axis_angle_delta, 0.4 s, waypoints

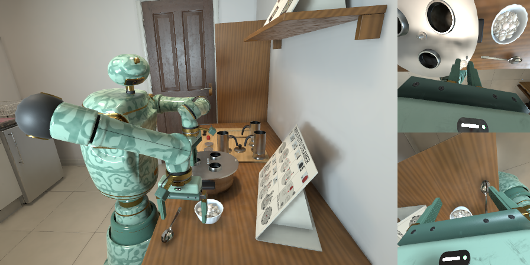R 364 -422 961, 0 0 -100, -99 10 0, 110. L 362 -135 986, -1 0 -100, -26 -96 0, 17. Base. Camera 474 -916 1388, -10 94 -33, 99 8 -6

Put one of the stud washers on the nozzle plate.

right position: 0.0 0.0 0.0
left position: -0.3 -0.8 -0.2; rotation: -0.30 -0.03 -0.95 1.6; gripper: 0.0
base: 0.0 0.0 0.0
